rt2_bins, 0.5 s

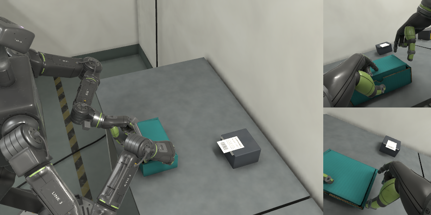R 468 -213 100, -3 34 -94, 100 3 -2, 58, tips 15 -3 125, 15 97 125, 6 44 74, -10 40 66, -22 39 59. L 398 -95 84, 39 -46 -80, -90 -2 -43, 27, tips 15 -19 125, 15 -76 126, 6 -44 74, -10 -40 66, -21 -39 60. Base. Camera 194 -1085 1165, 23 71 -67, 95 -31 0

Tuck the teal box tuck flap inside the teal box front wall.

0 128 128 128 128 128 128 101 128 128 128 128 128 128 128 128 128 128 128 128 128 128 128 126 128 119 127 165 128 188 128 128 128 128 128 128 128 128 128 128 128 128 128 128 128 128 128 128
